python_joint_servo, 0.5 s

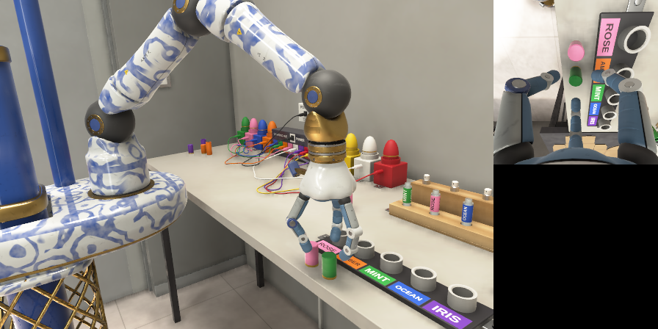R joints 49 45 -21 84 18 53 -44, 305 -478 63, 0 -1 -100, 86 -51 0, 56, tips 0 -36 146, 31 18 147, -31 18 147. Torso joints 553. Base. Camera -74 -894 360, 47 84 -26, 86 -50 -7
arm.servo_j([0.858, 0.786, -0.361, 1.474, 0.311, 0.930, -0.774])
arm.gripper.move(0.056)
arm.move_thumb(0.000, -0.036, 0.146)
arm.move_index(0.031, 0.018, 0.147)
arm.move_middle(-0.031, 0.018, 0.147)
torso.move(0.553)
base.move(0.000, 0.000, 0.000)

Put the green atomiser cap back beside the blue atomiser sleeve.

arm.servo_j([0.850, 0.836, -0.373, 1.485, 0.353, 0.877, -0.801])
